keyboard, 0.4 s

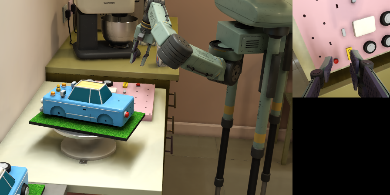R -4 642 1960, -23 97 8, -92 -24 30, 32. Base. Camera 1662, 2 38 92, 100 -5 0

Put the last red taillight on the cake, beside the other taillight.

> d2 f73 w50 k4 l11
